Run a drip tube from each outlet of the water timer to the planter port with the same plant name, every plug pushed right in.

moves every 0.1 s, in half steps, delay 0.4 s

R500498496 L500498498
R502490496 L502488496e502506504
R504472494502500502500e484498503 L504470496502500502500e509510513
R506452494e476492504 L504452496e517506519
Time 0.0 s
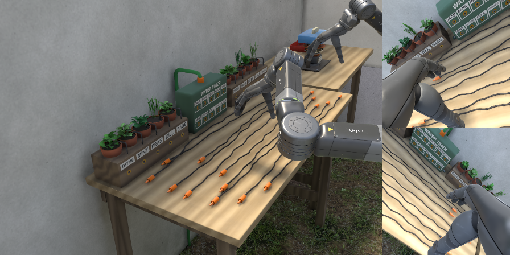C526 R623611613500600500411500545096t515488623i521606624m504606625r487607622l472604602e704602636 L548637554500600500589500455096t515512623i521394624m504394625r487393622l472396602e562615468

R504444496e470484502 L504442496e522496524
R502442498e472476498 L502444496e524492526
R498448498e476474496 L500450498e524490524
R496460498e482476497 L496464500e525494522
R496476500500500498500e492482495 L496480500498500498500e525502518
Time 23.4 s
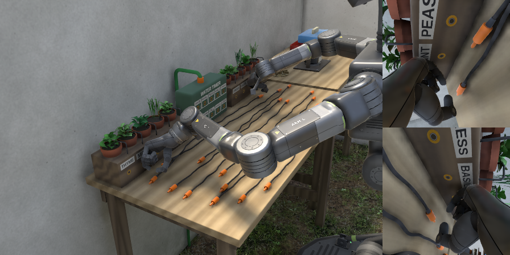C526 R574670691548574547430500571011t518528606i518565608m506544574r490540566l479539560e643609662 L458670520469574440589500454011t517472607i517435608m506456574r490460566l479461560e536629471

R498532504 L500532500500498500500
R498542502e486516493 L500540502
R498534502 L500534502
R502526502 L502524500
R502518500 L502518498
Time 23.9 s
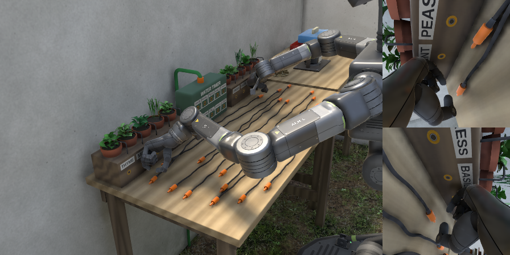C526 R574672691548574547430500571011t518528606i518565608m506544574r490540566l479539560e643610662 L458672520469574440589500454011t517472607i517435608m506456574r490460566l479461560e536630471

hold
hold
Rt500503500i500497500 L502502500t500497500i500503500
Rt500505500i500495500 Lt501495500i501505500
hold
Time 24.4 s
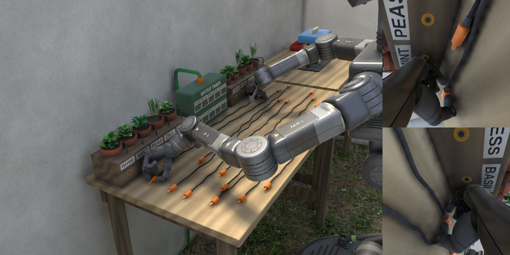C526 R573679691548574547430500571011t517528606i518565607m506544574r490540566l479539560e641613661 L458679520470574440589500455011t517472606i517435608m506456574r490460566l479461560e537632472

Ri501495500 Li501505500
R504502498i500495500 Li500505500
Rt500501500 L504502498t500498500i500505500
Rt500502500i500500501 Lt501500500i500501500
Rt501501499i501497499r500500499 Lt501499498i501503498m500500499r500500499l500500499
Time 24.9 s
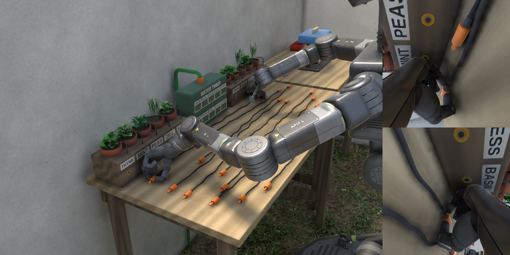C526 R573679691547574547430500571006t517532606i518563608m506543574r490540566l479539560e641613661 L457679520469574440589500455006t517468606i518438608m506457574r490460566l479461560e537632473

Rt501504497i501494497m500500497r500500497l500500497 Lt501495497i501506497m500500497r500500497l501500497
Rt501507496i502491495l501500497 Lt501493496i502508496m500500497
Rm500500497r500500497 Lm500500497r500500497l501499497
Rt501508497i502491496m500500497r500500497l501501498 Lt501492497i502509496m500500497r500500497l501500497
Rm500500497l500500498 Li501509496m500500497r500500497l500500498
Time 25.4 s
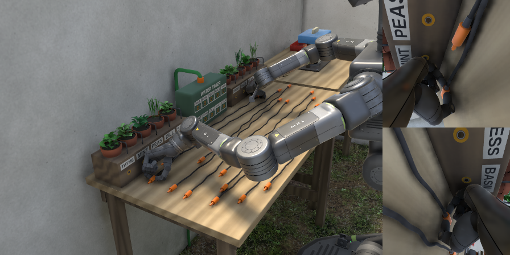C526 R573679691547575547429500571003t517534606i518560608m506543574r490540566l479539560e641613661 L457679520469574440589500455003t518467606i518440608m506457574r490460566l479461560e537632473

R504496496m500500497r500500497l500500498 L506494498m500500497r500500497l500500498
R508484495m500500497r500500497l500500498 L508482497m500500497r500500497l500500498
R513470493500498500500 L510468495500502500500
R513458493500496500500t500505497i500493497m500500497r500501497l500501498 L514458495500504500500t500495498i501506497m500500497r500499498l500499498
R513458493500488498500t500503498i500496498m500500497l500501498 L518460499500508500500t500497499i501504499
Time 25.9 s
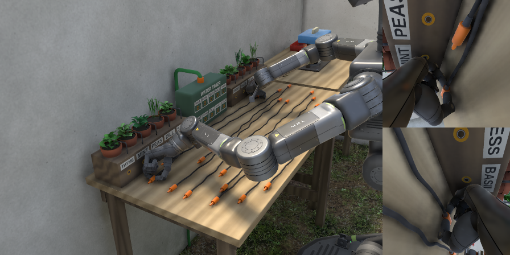C526 R573679691547575547430500571002t518535606i519559607m506544568r490540561l479540555e641613661 L457679520469574440589500455002t518466606i519441607m506456568r490460561l479461555e537632472

R508462495500478494500m500501498 L518466507500512500500m500499498
R506470498501470492500r499502499l500501499 L519474515498518498500i500504498r499499499l500499499
R504478500499468492500t500503499 L521480522498524498500e499484482
R504484500498472494500e529480510 L522484528498530498500
R504486500498474496500 L526484534500534498500i501504498r500498499
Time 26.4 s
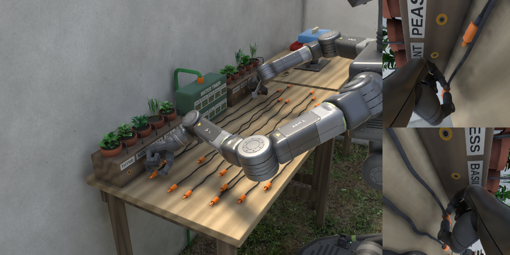C526 R575672690545574550425501567002t518534606i519559608m506544564r490541557l478541552e647608664 L460672520467574441587500451002t518466606i519441608m506456564r490459558l479460552e537629468

R504486500500474496500 L529482538500538498500
R504486502500468494500 L531484542498540500500
R504486502499462492500 L535486547498538498500
R504484502499460492500 L538486553498538498500
R506486502499460492500 L542484557498538498500
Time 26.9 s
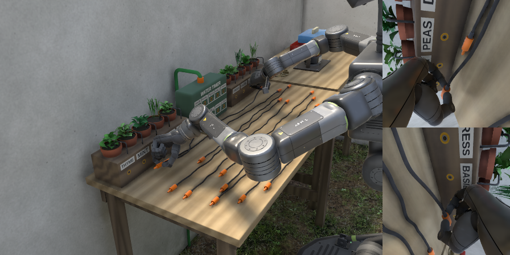C526 R575667690537572559412505548003t518534606i519559608m506545563r490543556l478542551e653605666 L464668526457574449575498434003t518466606i518441608m506455563r490458557l478459551e538627464

R506484502501460492500 L544484561498538498500
R506484504501460492500e538482503 L549486570498540498500
R504486504499460492500 L555486578500540498500
R504486504499460492500 L558488582500538498500
R506488504499460492500 L562488587498538498500e485498537
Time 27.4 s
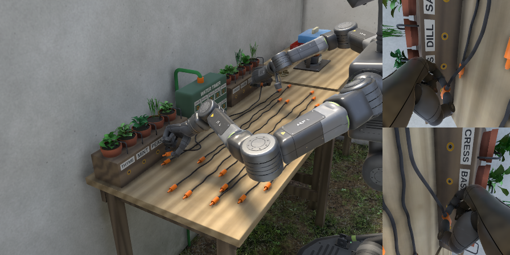C526 R575664691521570568402511518003t518534606i519559608m506545563r490543556l478542551e663602668 L472664539443574464549496413003t518466606i519442608m506455563r490457556l478459551e538625461

R508488505499462492500t500504498i500495497 L564488591498538498500
R508488505499464492500t500503499i500496498 L566488593498536498500
R506490504501466492500 L567492595500534498500
R506492506500466494500 L567492595500532498500
R506492504498468494500 L566494593500530498500
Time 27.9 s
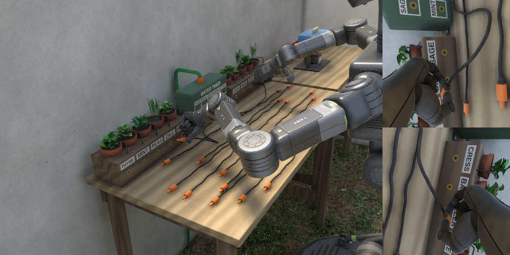C526 R576661692500570572404519481003t518534606i519559608m506545563r490543556l478542551e674598668 L487661562435574486514494401003t518466606i519442608m506455563r490457556l478459551e535625469

R506490504498470494500 L565492595498528498500
R506492504500472494500 L566494593498526498500e493498578
R506494504500474494500 L567494595500526500500
R506494502500474494500 L566494593500526500500
R504494502500474494500e498496500 L567496595500524498500
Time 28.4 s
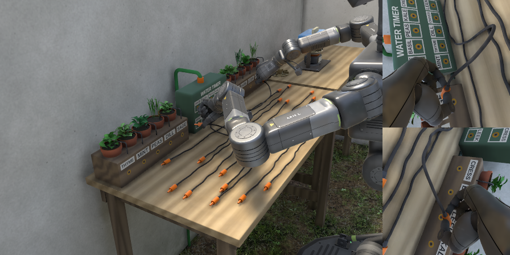C526 R576659694485570569413524456003t518534606i518559608m506545563r490543556l478542551e678596668 L502660584434575503488493401003t518466606i519442608m506455563r490457556l478459551e533627482

R504494502500478496500 L566494593500522498500i501505497
R502494500500486498500 L566496593500522500500t501495498
R502496498500490498500 L566496591500522500500t500497499i500504498
R502498498500492498500 L564496589500522498500
R500504504500486496500 L554502584500520498500t501495498i501505497
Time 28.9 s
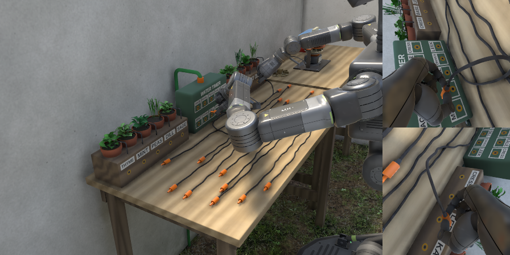C526 R577658695473571564427528438003t518534606i518559608m506545563r490543556l478542551e680595668 L518659609437576516466491406003t517466606i519441608m506455563r490457556l478459551e532627502

R495514510500476494500 L539514577500516500500i501506496
R487528515500474494500 L518530561502512500500t501493497i501507496l500499500
R479542519500480496500 L499544548502508500500i502508496
R475548518500488498500 L484552531t501491496i502509495
R475546516 L478550521m500499499
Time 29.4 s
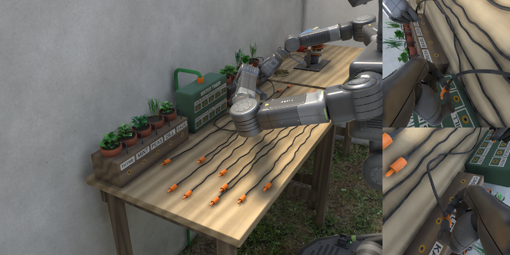C526 R577659696466572560437530429003t518534606i518559608m506545563r490543556l478542551e678597668 L535659635442577527448491415003t517466606i518442608m506455563r490457556l478459551e540626528

R481536511 L481536511t501492497
Lt501495498i501506497
Lt500496499i500505498
L502496498m500501501
Le500492504
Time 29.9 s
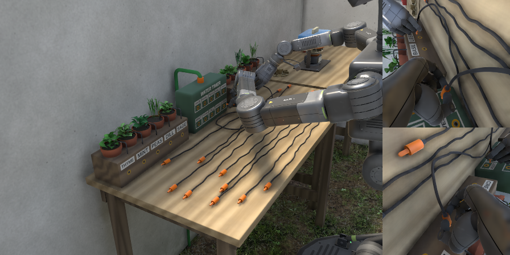C526 R572669701461574555447531421003t518534606i518559608m506545563r490543556l478542551e670603668 L534670645444577530444491418003t518466606i519442608m506455563r490457556l478458551e544630534

R500498498 L500498498i501505497
hold
hold
hold
R500494496 L500498496
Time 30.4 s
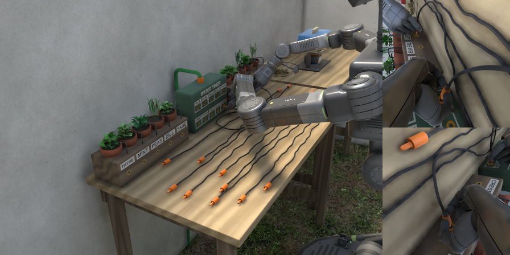C526 R571671701461573556447531421003t518534606i518559608m506545563r490543556l478542551e669604668 L533672646444577530444491418003t517466606i518442608m506455563r490457556l478458551e545630535

R498494496 L500498494
hold
hold
R500496496
hold
L500496498
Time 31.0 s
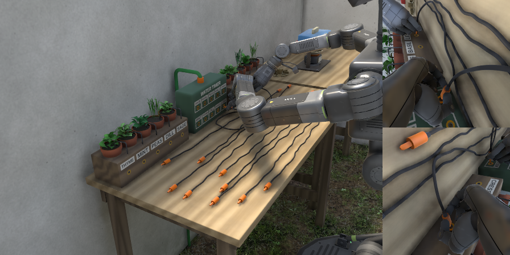C526 R570671701461573556447531421003t518534606i518559608m506545563r490543556l478542551e669604668 L533672646443577530444491417003t517466607i518442608m506456563r490457556l478458551e545629535

R500498502500496498500 L498494500498502496500
R496498504498492498500 L496492504496502494500
R492498503498492498500 L494492504
R492498503 L494494504498500498500
R492496503e484496499 L492496501
R492494503 L492496503
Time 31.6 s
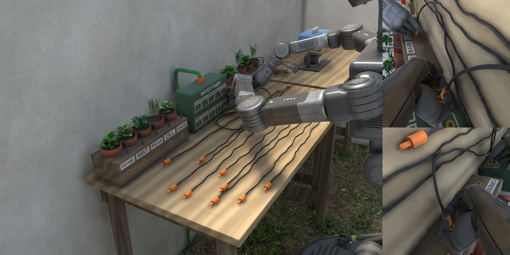C526 R570671702461574555448532421003t518534606i518559608m506545563r490543556l478542551e668604668 L532672646445578530443492418003t517466607i518442608m506456563r490457556l478458551e545629535

Ri501495498 Lt501495498
Rt499505498i501495497 Lt501494498i501506497
R498498500t499506497i501494497 Lt501493497i501507496
Rt499507497i501493497 Lt501492497i502508496
Rt500508496i502492496m500501499 Lt501491496m500499499
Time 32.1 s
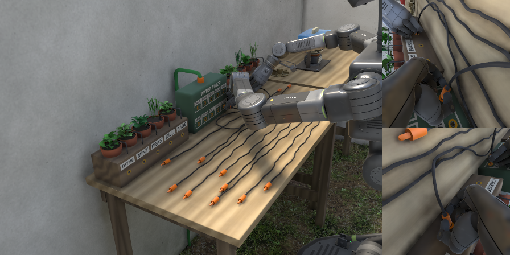C526 R568671703460574553451531419003t518534606i518559607m506545563r490543556l478542551e665605668 L531671647446579529443491418003t518467607i518442608m506456563r490457556l478458551e545628537

Rt500509496i502491496 Lt501490496i502509495
hold
Rt500515492i502486492m500499501 Lt501484492i502515491m500501501
Rt501522487i503480486 Lt502477486i504521485l501501500
Rt502523486i504480485 L496498498t502477485
